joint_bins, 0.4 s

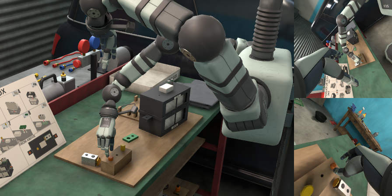R joints 102 -8 2 65 -47 -28 -56, 505 19 96, -11 5 -99, -5 100 6, 20, tips 13 17 105, 13 62 105, 6 37 62, -8 34 55. L joints 160 41 41 91 41 -68 -95, 443 201 493, 0 -1 -100, -17 98 -1, 81, tips 13 10 103, 18 -89 104, 3 -89 105, -11 -90 102. Torso joints 796. Camera 63 1171 859, 24 -88 -41, -96 -29 6

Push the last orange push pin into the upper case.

126 128 129 125 128 125 129 55 128 130 128 128 126 128 128 128 128 128 128 128 128 128 128 128 128 128 128 255 128 128 128 128 128 128 128 128 128 128 128 128 128
